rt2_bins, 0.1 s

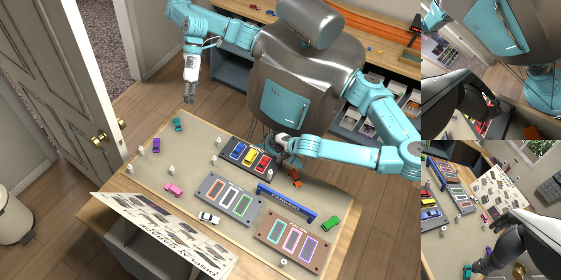R 403 -250 1110, 0 0 -100, 90 44 0, 80, tips 15 0 124, 21 94 125, 4 94 125. L 319 105 940, -1 -1 -100, 41 91 -2, 9, tips 15 -29 124, 15 -63 125, 6 -44 68. Base. Camera 1009 279 1910, -48 -35 -81, -62 79 2

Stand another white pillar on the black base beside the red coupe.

0 128 128 128 128 128 128 43 128 128 128 128 128 128 128 128 128 128 128 128 128 128 128 221 127 127 128 128 130 128 128 128 128 128 128 128
